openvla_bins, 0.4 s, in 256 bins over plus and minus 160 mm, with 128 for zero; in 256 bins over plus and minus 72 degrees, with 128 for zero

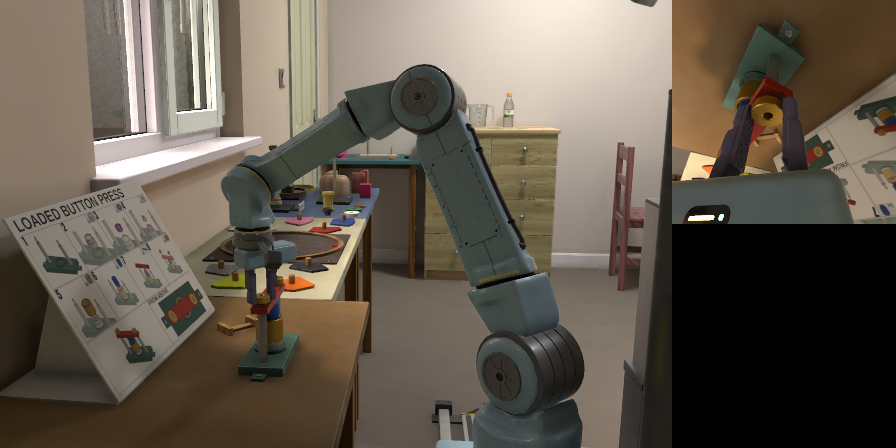R -141 125 1189, 0 98 19, -77 13 -63, 29. Camera 491, -1 -98 -19

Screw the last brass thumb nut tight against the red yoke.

127 126 137 127 213 145 82
